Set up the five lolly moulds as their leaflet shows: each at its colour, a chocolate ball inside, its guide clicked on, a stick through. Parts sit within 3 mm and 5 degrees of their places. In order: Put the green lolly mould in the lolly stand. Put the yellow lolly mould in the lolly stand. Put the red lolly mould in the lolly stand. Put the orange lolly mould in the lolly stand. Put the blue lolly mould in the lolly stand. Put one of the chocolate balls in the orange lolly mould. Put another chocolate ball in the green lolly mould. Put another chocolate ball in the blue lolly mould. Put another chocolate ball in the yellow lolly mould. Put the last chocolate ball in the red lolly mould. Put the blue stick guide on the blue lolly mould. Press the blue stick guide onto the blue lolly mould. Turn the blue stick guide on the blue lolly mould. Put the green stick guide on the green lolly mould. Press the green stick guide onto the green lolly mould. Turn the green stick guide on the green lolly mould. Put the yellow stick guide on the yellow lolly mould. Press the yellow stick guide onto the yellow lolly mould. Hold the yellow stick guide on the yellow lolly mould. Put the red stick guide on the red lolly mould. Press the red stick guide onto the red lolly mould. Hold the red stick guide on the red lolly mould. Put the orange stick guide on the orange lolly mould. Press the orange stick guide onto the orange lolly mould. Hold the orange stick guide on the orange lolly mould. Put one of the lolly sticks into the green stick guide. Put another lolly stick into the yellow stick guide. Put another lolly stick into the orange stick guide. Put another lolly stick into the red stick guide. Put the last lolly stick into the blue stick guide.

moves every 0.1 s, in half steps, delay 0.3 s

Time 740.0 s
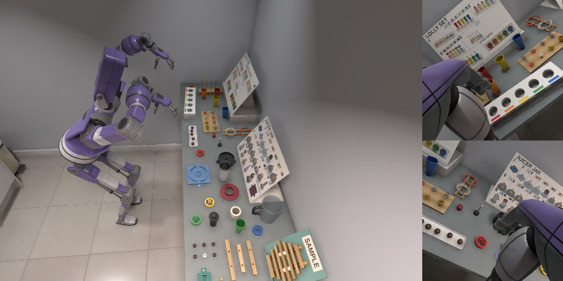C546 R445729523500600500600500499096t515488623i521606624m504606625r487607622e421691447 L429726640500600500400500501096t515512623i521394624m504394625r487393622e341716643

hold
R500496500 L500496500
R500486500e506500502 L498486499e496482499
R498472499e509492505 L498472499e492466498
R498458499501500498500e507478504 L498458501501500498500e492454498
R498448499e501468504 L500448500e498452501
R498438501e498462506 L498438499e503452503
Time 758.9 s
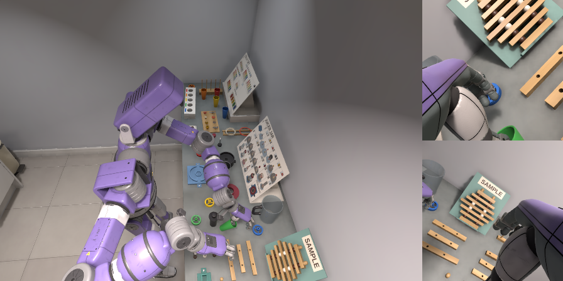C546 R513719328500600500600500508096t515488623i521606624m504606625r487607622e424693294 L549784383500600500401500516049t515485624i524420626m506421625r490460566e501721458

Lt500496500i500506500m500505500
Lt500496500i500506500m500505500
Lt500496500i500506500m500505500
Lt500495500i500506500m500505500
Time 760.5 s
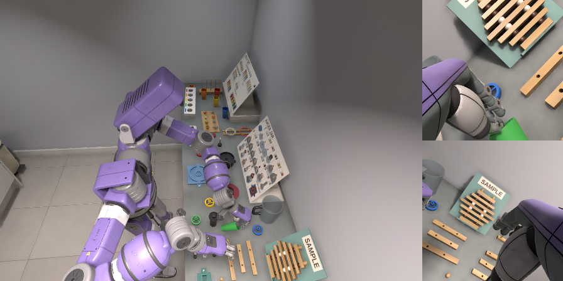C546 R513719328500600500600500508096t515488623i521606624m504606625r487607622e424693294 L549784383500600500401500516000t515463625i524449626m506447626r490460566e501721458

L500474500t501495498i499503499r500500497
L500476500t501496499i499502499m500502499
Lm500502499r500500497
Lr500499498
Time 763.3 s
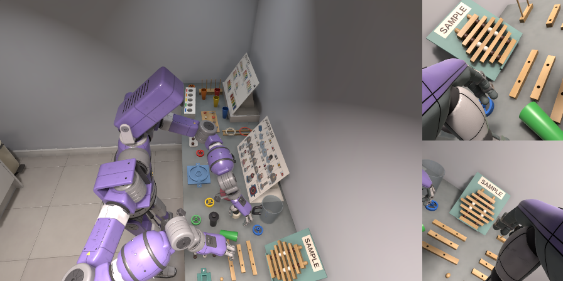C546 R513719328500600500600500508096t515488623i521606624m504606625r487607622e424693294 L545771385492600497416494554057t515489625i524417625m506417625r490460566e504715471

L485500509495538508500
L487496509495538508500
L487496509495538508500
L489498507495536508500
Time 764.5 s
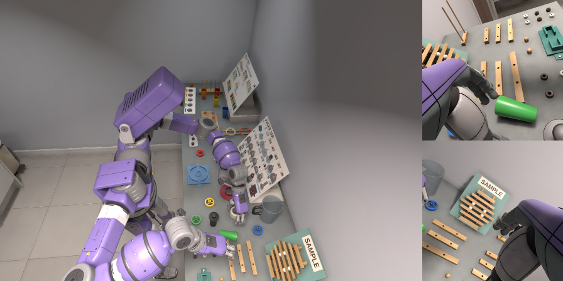C546 R513719328500600500600500508096t515488623i521606624m504606625r487607622e424693294 L539771388479598499457492590057t515489625i524417625m506417625r490460566e503715476

L507504495500500500500 B527472503
B531468503
B531469503
B528472503
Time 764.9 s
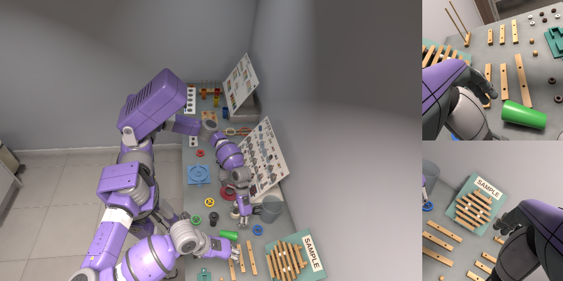C546 R518718323500600500600500508096t515488623i521606624m504606625r487607622e429693290 L544770384479598498457492590057t515489625i524417625m506417625r490460566e508715472

B521478503
L498498502 B513486502
hold
hold
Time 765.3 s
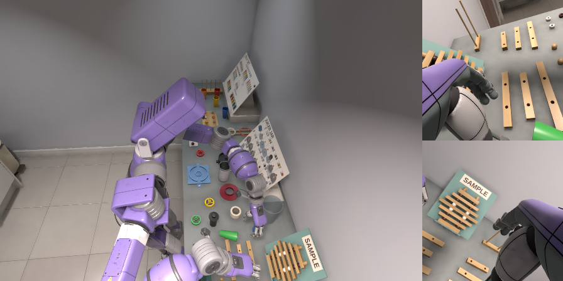C546 R533719312500600500600500509096t515488623i521606624m504606625r487607622e443693279 L558771373479598498456492589057t515489625i524417625m506417625r490460566e520715462

hold
hold
hold
hold
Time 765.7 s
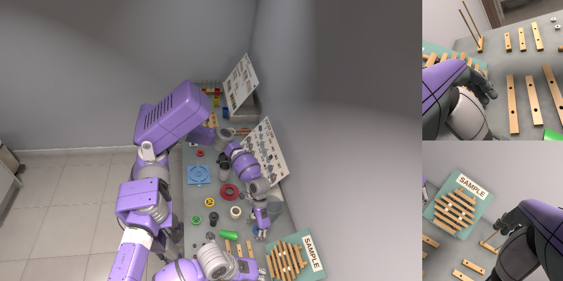C546 R535719311500600500600500509096t515488623i521606624m504606625r487607622e447693275 L560770371479598498456492589057t515489625i524417625m506417625r490460566e524715458

hold
hold
L488504503498514502500
L476510503495528506500
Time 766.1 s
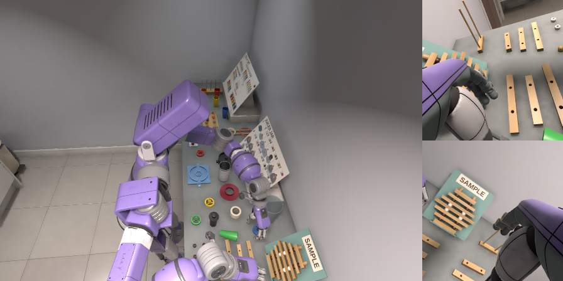C546 R535719310500600500600500509096t515488623i521606624m504606625r487607622e447693276 L560771371479598498456492589057t515489625i524417625m506417625r490460566e524715459

L465514504495534508500
L465514504495534508500
L463516504495536508500
L466514502495534508500
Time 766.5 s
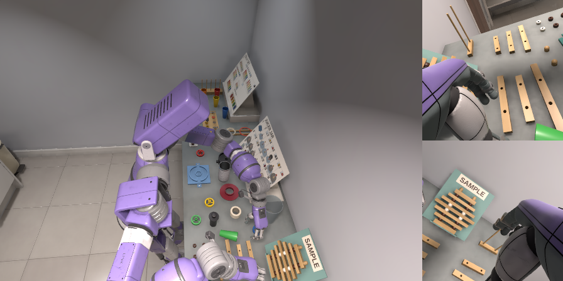C546 R535719310500600500600500509096t515488623i521606624m504606625r487607622e447693276 L557772372477597499467493594057t515489625i524417625m506417625r490460566e523717459

L464514502497534508500
L465516504497534508500
L467520505495536506500
L470526503495536506500
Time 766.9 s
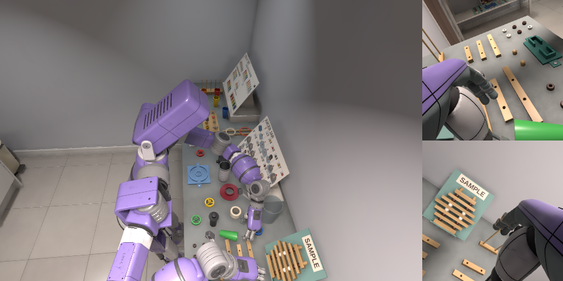C546 R535719310500600500600500509096t515488623i521606624m504606625r487607622e447693276 L550775373472596502491495600057t515489625i524417625m506417625r490460566e522720457

L480530502497532508500
L488532501497530508500
L496522500498518504500
L498508500
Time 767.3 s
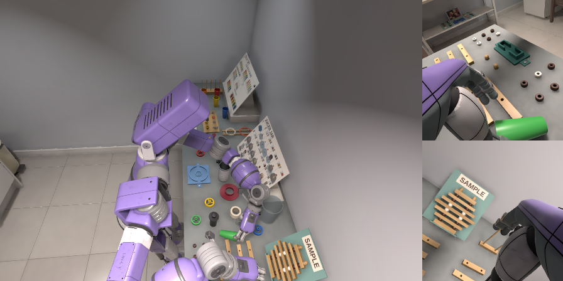C546 R535719311500600500600500509096t515488623i521606624m504606625r487607622e447693276 L543779374469595507516498599057t515489625i524417625m506417625r490460566e521723453

hold
hold
L500526500
L500550500
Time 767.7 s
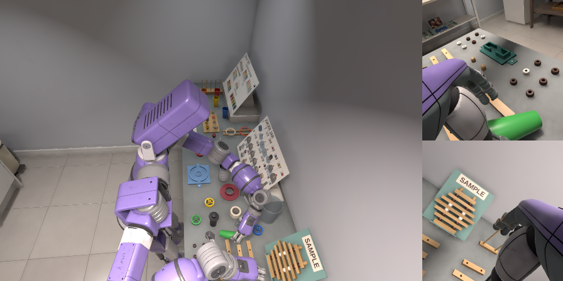C546 R535719310500600500600500509096t515488623i521606624m504606625r487607622e447693276 L542783374467594509527500596057t515489625i524417625m506417625r490460566e520725446

L498556500
L500544500
L500532500
L500520500e499500490
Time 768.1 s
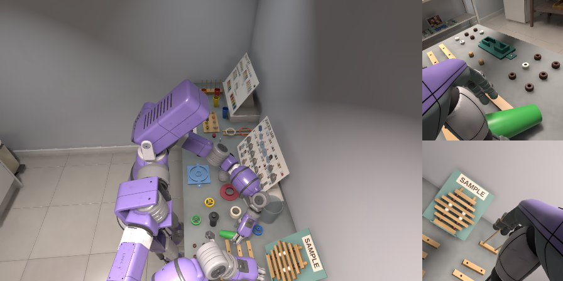C546 R535719310500600500600500509096t515488623i521606624m504606625r487607622e447693276 L542789374467594509527500596057t515489625i524417625m506417625r490460566e519727445

L502510500
hold
hold
hold
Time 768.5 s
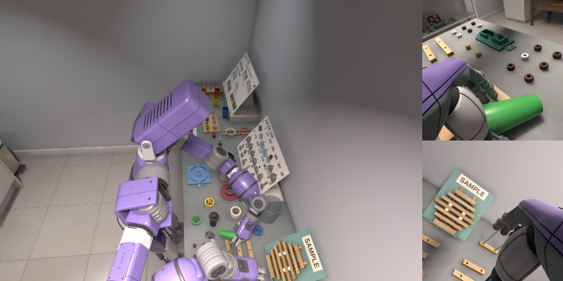C546 R535719310500600500600500509096t515488623i521606624m504606625r487607622e447693276 L542795374467594509527500596057t515489625i524417625m506417625r490460566e518729441

L500500500t500496500i500505500m500505500
hold
Lt500496500i500505500m500505500
Lt500496500i500505500m500505500
Lt500496500i500505500m500505500
Lt500496500i500505500m500505500
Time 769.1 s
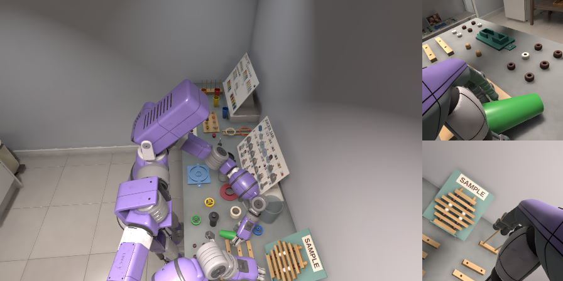C546 R535719310500600500600500509096t515488623i521606624m504606625r487607622e447693276 L542795374467594509527500596050t515487625i524421625m506421625r490460566e518729441

Lt500495500i500504500m500505500
Lt500495500i500504500m500505500
Lt500500499i500504500m500500499
Lt500494499i500501500m500503499
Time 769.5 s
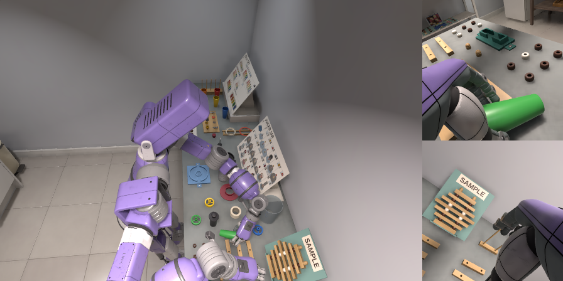C546 R535719310500600500600500509096t515488623i521606624m504606625r487607622e447693276 L542795374467594509527500596040t515482625i524427625m506427625r490460566e518729441

Lt501488498i499503499m500505498r500500497
Lt501483497i499505499m500508498
L500496500t501485497i499506499r500500497
L500490500t501485497i499507498r500500497
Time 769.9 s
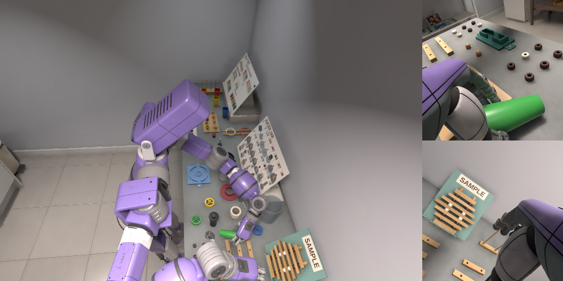C546 R535719310500600500600500509096t515488623i521606624m504606625r487607622e447693276 L542795374467594509527500596038t515482624i524429625m506428625r490460566e518729441

L500482500
L500474500m499509498r500500497
L500476500
Lr500499497
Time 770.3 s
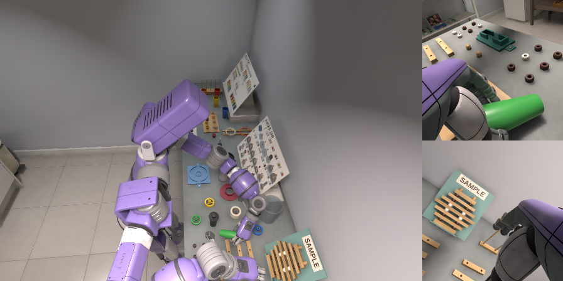C546 R535719310500600500600500509096t515488623i521606624m504606625r487607622e447693276 L542794374467594509527500596036t515480624i523429625m507428625r490460561e518729441

hold
L500500500
Lt500485497i500507499r500499499
L500484500
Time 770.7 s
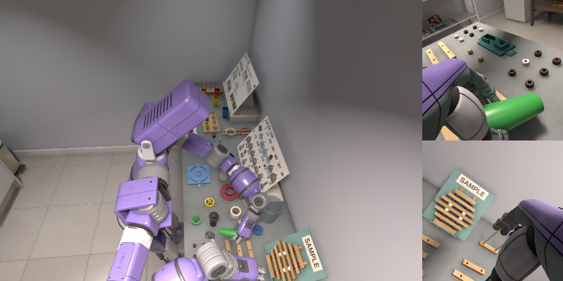C546 R535719310500600500600500509096t515488623i521606624m504606625r487607622e447693276 L542790374467594509527500596036t516480624i523429625m506429626r490459558e519727444

L500458500
L507436513501496492500r500499499
L516428538504492480500
L525432565505486470500e511456608
L531444586506486466500
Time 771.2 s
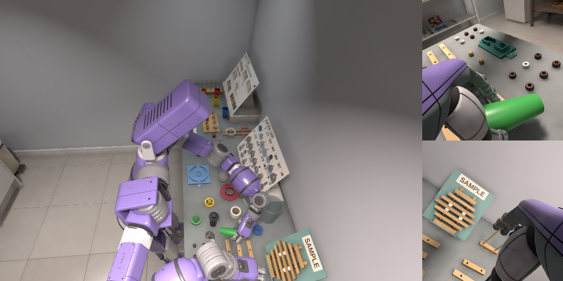C546 R535719310500600500600500509096t515488623i521606624m504606625r487607622e447693276 L542787374467594509527500596036t515480624i524429625m506428626r490458557e519726445

L534456596506486466500
L534464598506486466500
L532464600506486466500
L527466603506486466500
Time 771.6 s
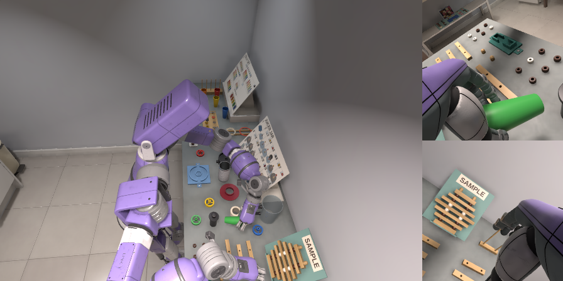C546 R535719311500600500600500509096t515488623i521606624m504606625r487607622e447693276 L547773386485598510518493598036t515480624i524429625m506428626r490457556e522718465

L521464605506486466500e454466596
L515464606506484466500e446466595
L507462603506486466500e438468590
L501462607506486466500
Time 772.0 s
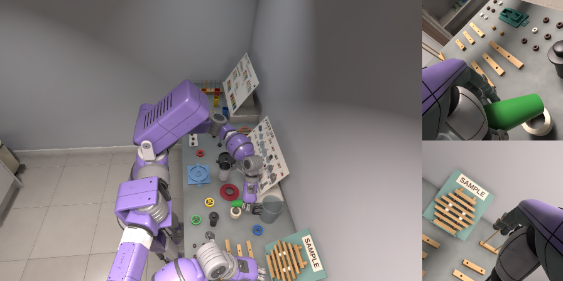C546 R535719310500600500600500509096t515488623i521606624m504606625r487607622e447693276 L555766406508599513506487599036t515480624i524429625m506428626r490457556e516712485

L495460606506486464500
L491462604506484466500
L487462601506486466500
L485460603508486467500
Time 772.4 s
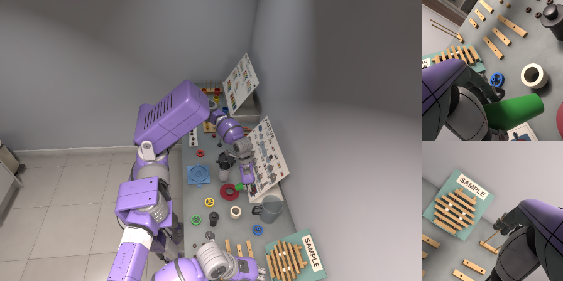C546 R535719310500600500600500509096t515488623i521606624m504606625r487607622e447693276 L558758428530594518491484598036t515480624i524429625m506428626r490457556e503706504

L486466591507486471500
L488472577505488472500
L490480555504490478500
L495490526
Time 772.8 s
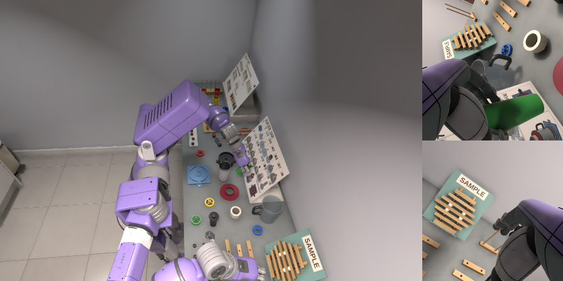C546 R535719310500600500600500509096t515488623i521606624m504606625r487607622e447693276 L557749450550583526477484596036t515480624i524429625m506428626r490457556e484701519

hold
hold
hold
hold
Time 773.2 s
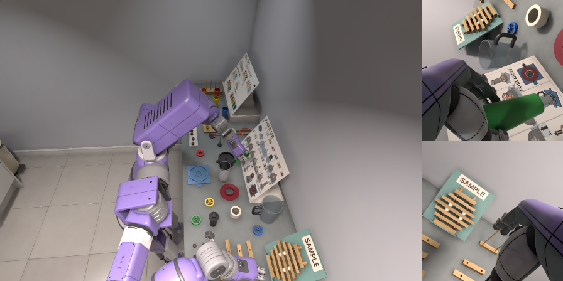C546 R535719311500600500600500509096t515488623i521606624m504606625r487607622e447693276 L555745462560574531468486594036t515480624i524429625m506428626r490457556e471698524

B499502500
B499505500
B498508500
B498511500
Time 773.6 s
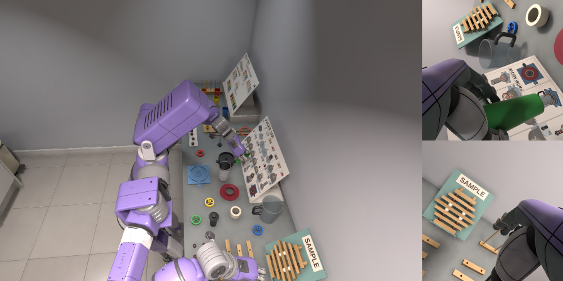C546 R535719310500600500600500509096t515488623i521606624m504606625r487607622e447693276 L555745461559574531469485594036t515480624i524429625m506428626r490457556e471699524

B497513500
B497515500
B496518500
B495520500
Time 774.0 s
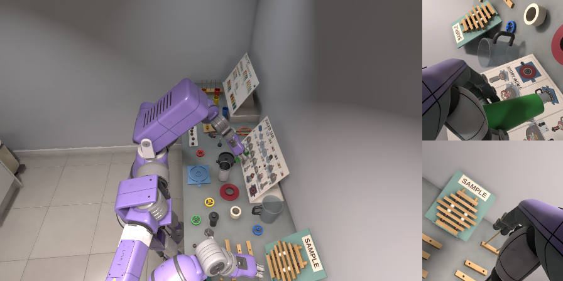C546 R534719313500600500600500509096t515488623i521606624m504606625r487607622e446693278 L554745464559574531469485594036t515480624i524429625m506428626r490457556e471699527

B495522500
B494525500
B494527500
B493529500
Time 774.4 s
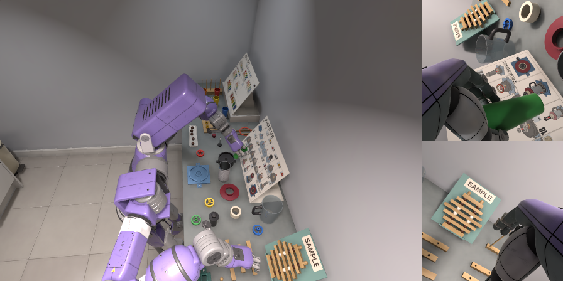C546 R532719320500600500600500509096t515488623i521606624m504606625r487607622e444693285 L552745471559574531469485594036t515480624i524429625m506428626r490457556e468699533

B493531500
B492533500
B492535500
B492535500
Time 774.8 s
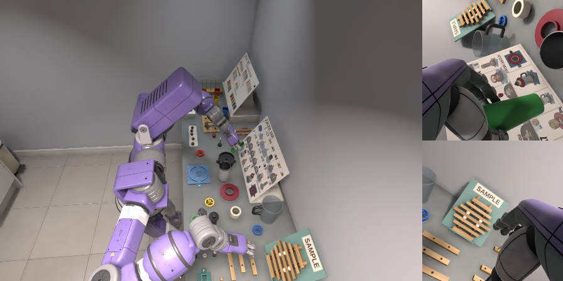C546 R529719330500600500600500509096t515488623i521606624m504606625r487607622e441693296 L549745481559574531469485594036t515480624i524429625m506428626r490457556e465699544

B492537499
B492538499
B491540500
B490541500
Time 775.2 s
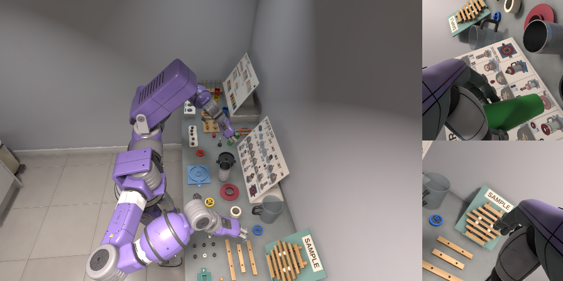C546 R524719344500600500600500509096t515488623i521606624m504606625r487607622e436693309 L544745495559574531469485594036t515480624i524429625m506428626r490457556e460699557

Lt499486498m500509497 B490541500
B491542500
B490543500
B490543500
